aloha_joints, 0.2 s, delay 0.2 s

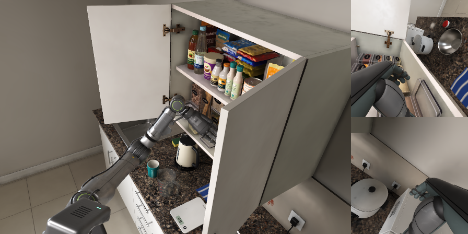R joints 65 58 86 55 -114 14, 690 -496 72, 0 0 -100, 100 0 0, 114, tips 18 -13 147, 25 124 148, 5 125 149, -15 125 145, -33 123 122. L joints 65 48 78 79 -95 -76, 785 369 55, 67 0 -75, 0 100 0, 106, tips 18 6 148, 25 -118 149, 5 -118 149, -15 -118 145, -32 -114 127. Torso joints 869. Camera 66 -448 906, 43 70 -57, 86 -51 3
[1.136, 0.836, 1.365, 1.371, -1.661, -1.328, 0.93, 0.018, 0.006, 0.148, 0.025, -0.118, 0.149, 0.005, -0.118, 0.149, -0.015, -0.118, 0.145, -0.032, -0.114, 0.127, 1.139, 1.016, 1.509, 0.957, -1.990, 0.246, 1.00, 0.018, -0.013, 0.147, 0.025, 0.124, 0.148, 0.005, 0.125, 0.149, -0.015, 0.125, 0.145, -0.033, 0.123, 0.122, 0.869]

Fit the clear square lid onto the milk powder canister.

[1.138, 0.817, 1.279, 1.341, -1.636, -1.412, 0.93, 0.018, 0.006, 0.148, 0.025, -0.118, 0.149, 0.005, -0.117, 0.149, -0.015, -0.119, 0.145, -0.033, -0.118, 0.125, 1.138, 1.018, 1.510, 0.960, -1.991, 0.248, 1.00, 0.018, -0.013, 0.147, 0.025, 0.124, 0.148, 0.005, 0.125, 0.149, -0.015, 0.125, 0.145, -0.033, 0.123, 0.122, 0.869]
